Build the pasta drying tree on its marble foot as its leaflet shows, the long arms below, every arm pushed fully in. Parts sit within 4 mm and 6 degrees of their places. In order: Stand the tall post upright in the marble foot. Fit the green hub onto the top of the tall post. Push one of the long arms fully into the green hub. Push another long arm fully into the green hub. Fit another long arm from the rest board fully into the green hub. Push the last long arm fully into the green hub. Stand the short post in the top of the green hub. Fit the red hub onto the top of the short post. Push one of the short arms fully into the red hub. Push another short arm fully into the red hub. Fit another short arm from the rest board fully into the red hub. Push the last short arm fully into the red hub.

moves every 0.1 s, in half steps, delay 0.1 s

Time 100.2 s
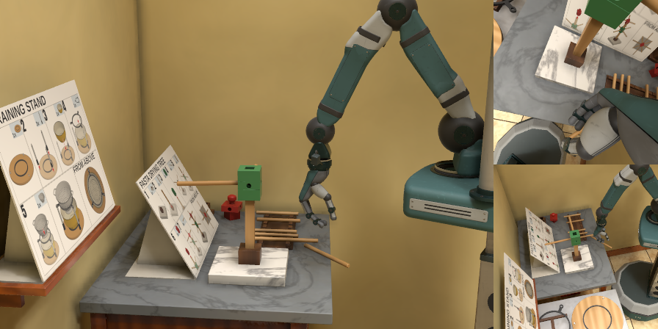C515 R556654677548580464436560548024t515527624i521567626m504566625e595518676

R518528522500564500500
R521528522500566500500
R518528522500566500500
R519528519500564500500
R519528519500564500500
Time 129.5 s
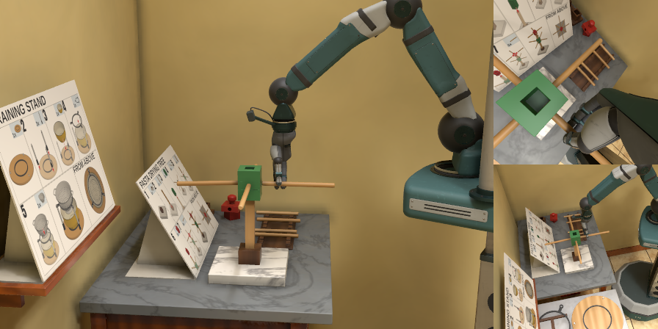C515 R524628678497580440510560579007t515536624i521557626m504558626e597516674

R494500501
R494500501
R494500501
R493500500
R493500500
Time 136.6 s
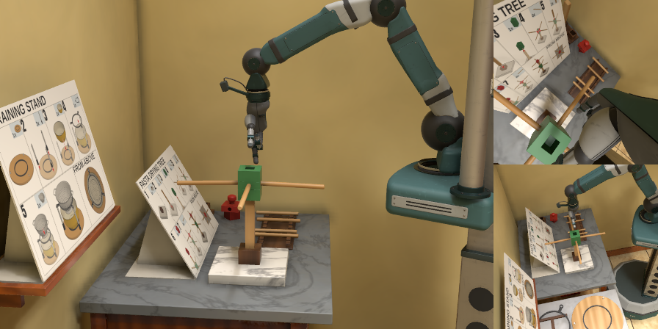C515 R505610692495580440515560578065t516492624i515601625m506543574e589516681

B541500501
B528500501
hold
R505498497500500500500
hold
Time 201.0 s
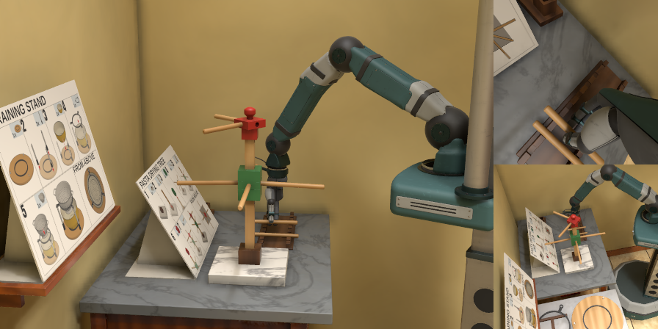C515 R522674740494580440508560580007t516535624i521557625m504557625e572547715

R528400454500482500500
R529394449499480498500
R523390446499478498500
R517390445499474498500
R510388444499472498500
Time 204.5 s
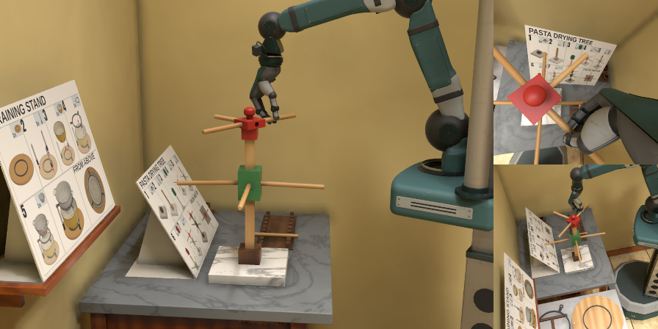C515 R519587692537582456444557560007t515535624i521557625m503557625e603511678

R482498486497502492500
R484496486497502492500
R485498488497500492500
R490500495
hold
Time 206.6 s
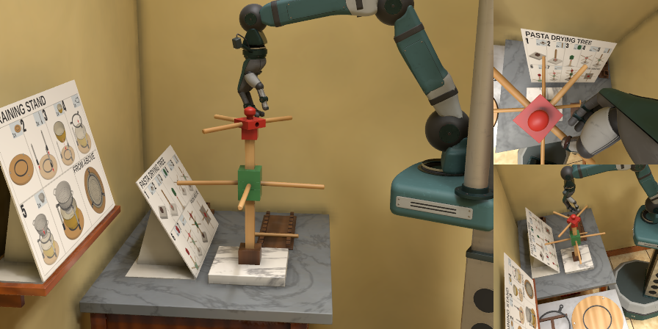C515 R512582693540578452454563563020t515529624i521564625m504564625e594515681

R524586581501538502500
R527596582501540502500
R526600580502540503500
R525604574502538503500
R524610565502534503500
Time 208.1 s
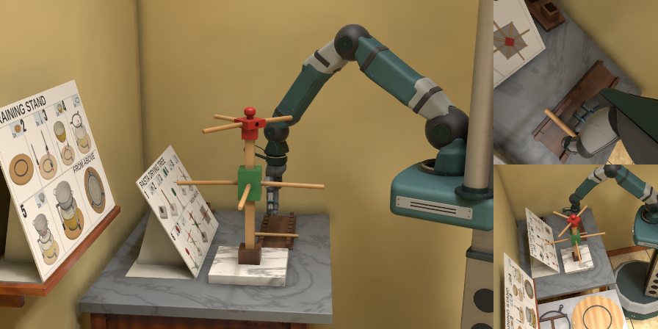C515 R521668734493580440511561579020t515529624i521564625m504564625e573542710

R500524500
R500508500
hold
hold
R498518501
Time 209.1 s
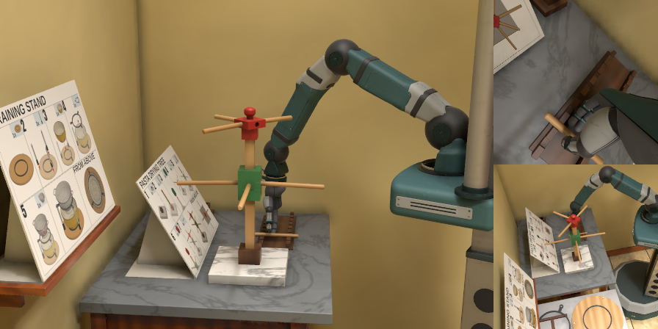C515 R520682734491580441512560579020t515529624i521564625m504564625e568551713

hold
hold
Rt500505500i500496500m500497501
hold
Rt500505500i500495500m500496500
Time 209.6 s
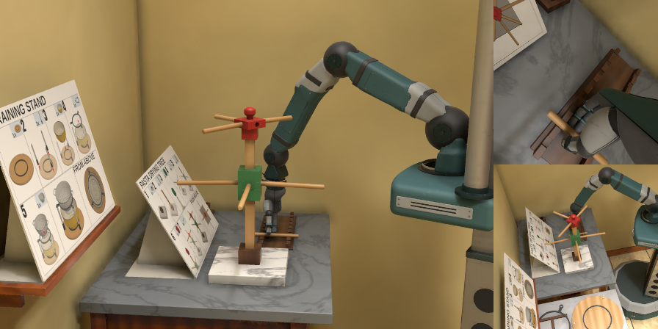C515 R520683732491580441511560579017t515530624i521563625m504562625e567552713

Rt500504500i500495500m500495500
Rt500502500i500495500m501500500
Ri500499499m500499499
Rt501508497i500497498m500498498
Rt501513495i500494497m500496498
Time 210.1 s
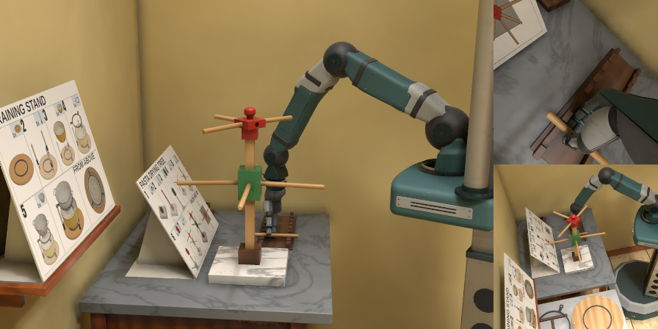C515 R520684732492580440511560579010t515534625i521558625m504559625e567552712

R500496500t501513495i500492497m500496498
R500476500t501512496m500495498
R503450501500504500500
R510434501500516500500
R519426500500532500500
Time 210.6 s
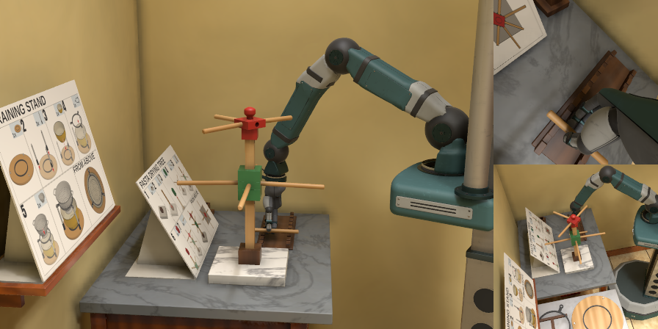C515 R520678732491580441512560579007t515536624i521558625m504558625e569548711

R531420493500546500500
R541416482500554500500
R546410460499550498500
R548408437499542498500
R546410422499530498500
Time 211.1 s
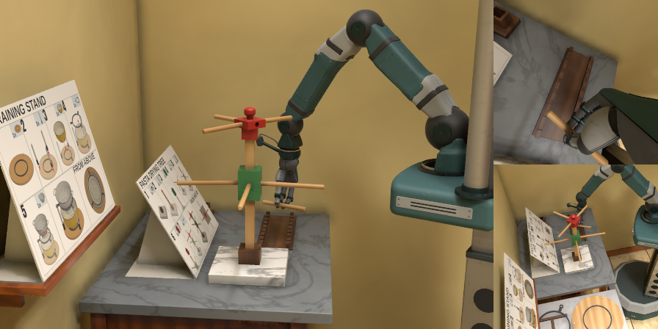C515 R528656728467580449542560568007t515536624i521558625m504558625e583528703

R544412416499522498500
R542414415499516498500
R538416413499512498500
R529414409499508498500
R519414408499506498500
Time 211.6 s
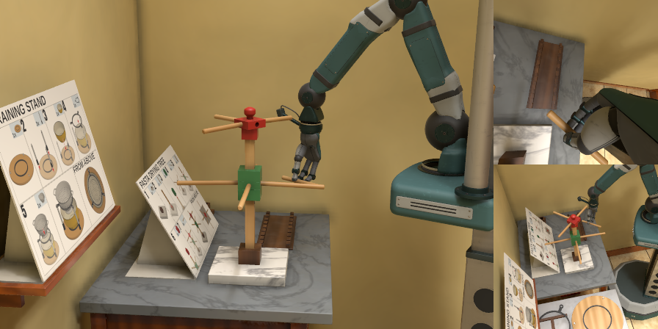C515 R539632706457580458555561557007t515536624i521558625m504558625e606511683

R504414408
R489414410499502498500
R471416412
R455418412
R445420414500502500500
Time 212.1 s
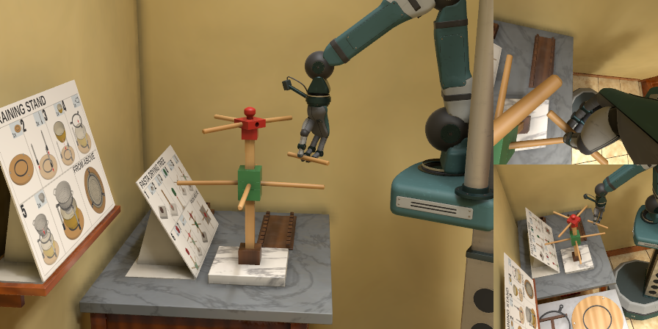C515 R539609682455580459558561554007t515536624i521558625m504558625e625506672

R439424418500504500500
R441432428500504500500
R446444444500504500500
R454462472500506500500
R466482498500508500500
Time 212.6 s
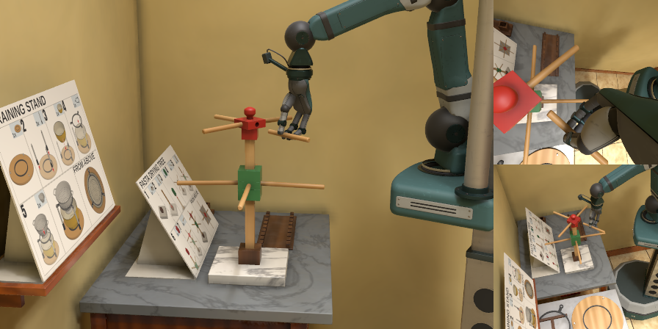C515 R525590662454580461561560552007t515536624i521558625m504558625e619507670

R480494505
hold
hold
hold
R498498504499500503500
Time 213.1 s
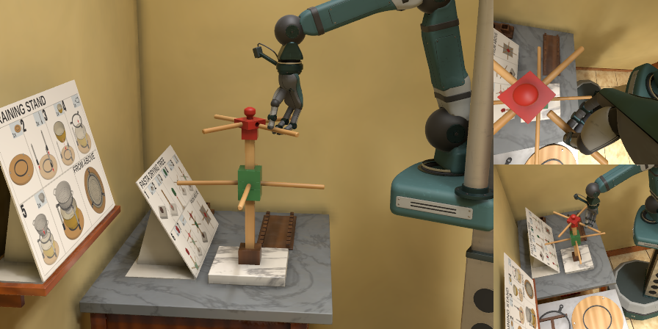C515 R520588662453580463563560550007t515536624i521558625m504558625e615507670

R495496508499500506500
R497498507
R498500504
R496500505500500500500
R492500510
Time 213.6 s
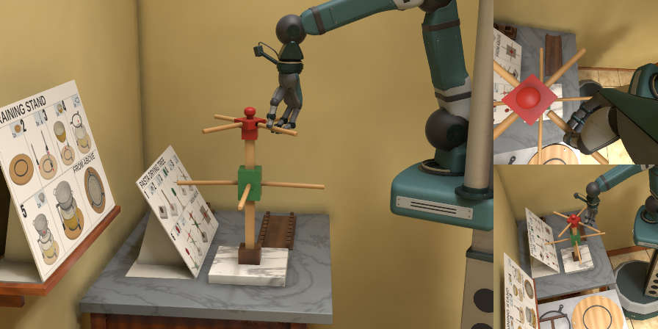C515 R519587663451579463561562549007t515536624i521558625m504558625e616507670

R491500512
R492500510
R494498506
hold
hold
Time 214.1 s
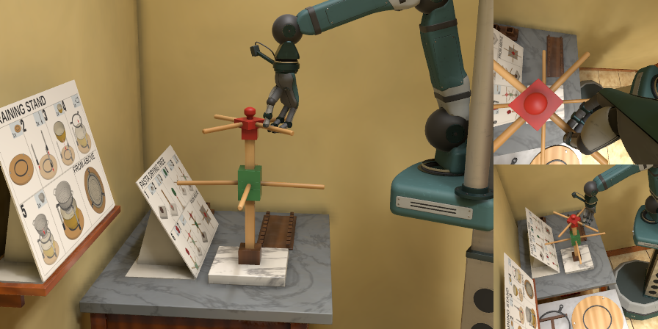C515 R517587665451579463561562550007t515536624i521558625m504558625e614508671

hold
hold
R496500505501500497500
R491498512501500494500
R488498515500500493500
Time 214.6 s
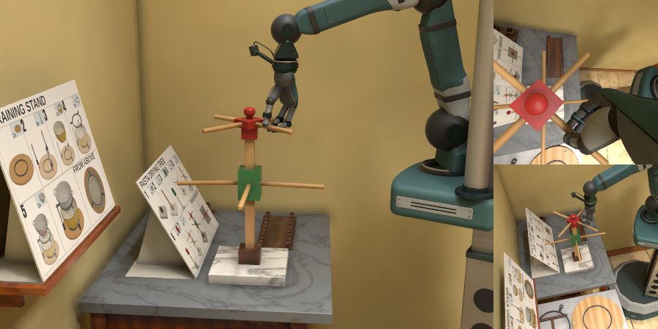C515 R516587666452579463562561550007t515536624i521558625m504558625e613508671

R488498515500500493500
R489498512500500493500
R490498514500500493500
R490498514
R489498512500500496500
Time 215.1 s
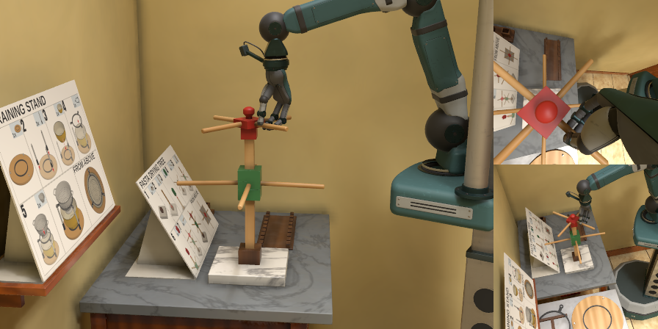C515 R513586670457582463566557550007t515536624i521558625m504558625e607509671

hold
hold
R501500502
hold
hold
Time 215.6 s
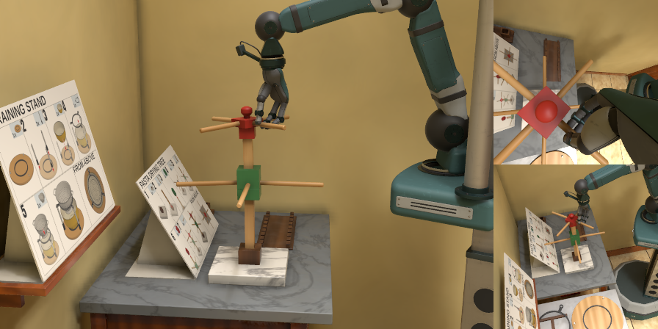C515 R512586671459583462567556550007t515536624i521558625m504558625e605510672

hold
Rt501506498i499496499m501498499
Rt499500500i500499500m500499500
Rt500498500i500502500m500502500
Rt500496500i500504500m499504500
Rt500494500i500507500m500508500
Rt500494500i500506500m500506500
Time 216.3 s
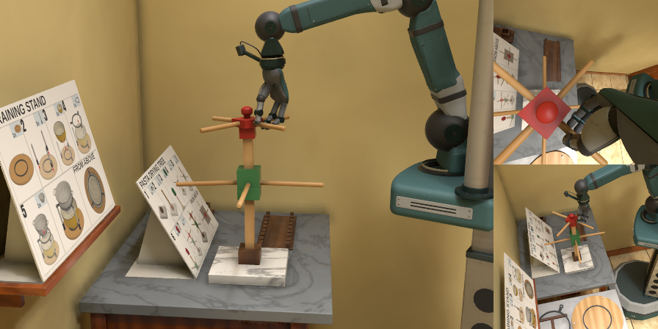C515 R512586671459583463567556550012t515533624i521560625m504560625e605510672

hold
hold
R504490502
R511470510500502500500
R524454516500504500500
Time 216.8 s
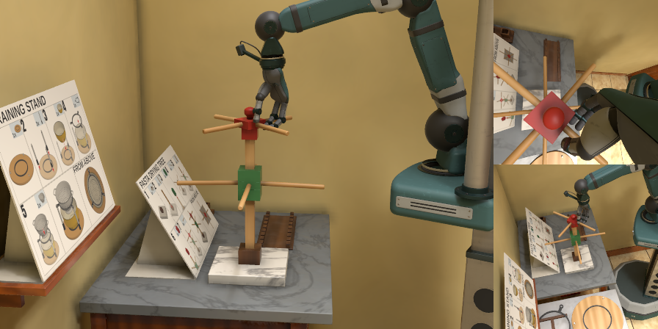C515 R513586671459583462567556550024t515527624i521566625m504566625e605510672

R539444521500504500500
R552446519500506500500
R563456515
R560466510499504498500
R545476508
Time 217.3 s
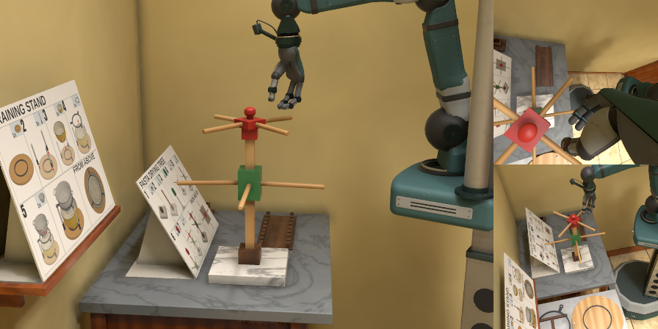C515 R524572676457583464568556547024t515527624i521566625m504566625e618507672

R526488505499502498500
hold
hold
hold
hold
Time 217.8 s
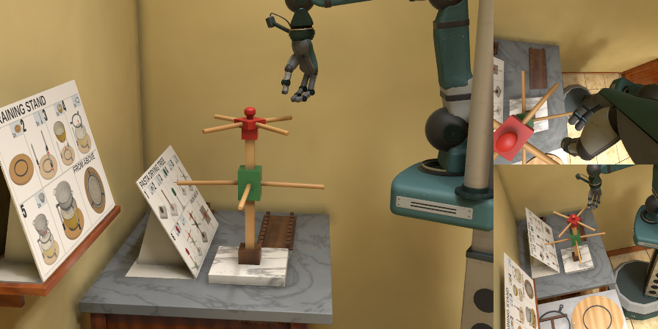C515 R531569677457583465570556545024t515527624i521566625m504566625e624506672

R500498500500500500500
hold
R500500500
hold
hold
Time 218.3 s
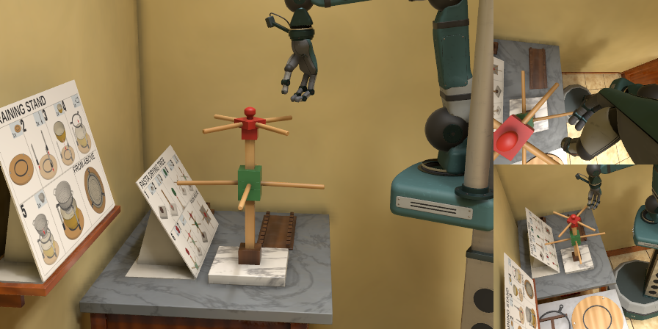C515 R531569677457583465570555545024t515527624i521566625m504566625e624506672

hold
hold
hold
hold
hold
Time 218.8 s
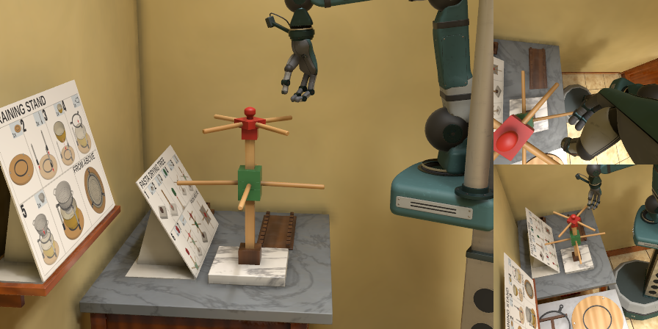C515 R531569677457583465570555545024t515527624i521566625m504566625e624506672

done
